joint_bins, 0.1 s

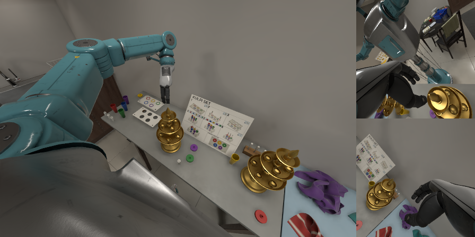R joints 44 77 -23 123 76 -80 28, 410 -346 492, 0 0 -100, 98 20 0, 42, tips 15 18 124, 24 75 125, 7 75 125. L joints 96 51 -98 68 126 -107 -120, 421 353 429, 0 0 -100, 77 63 0, 43, tips 15 -18 124, 24 -75 125, 7 -76 126. Torso joints 539. Base. Head 35 47. Camera 82 46 775, 55 39 -74, 58 -82 0

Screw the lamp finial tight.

128 128 128 128 128 128 128 112 128 128 128 128 128 128 128 128 128 131 137 130 135 132 137 150 113 128 128 128 128 128 128 128 128 128 128 128 128 128 128 128
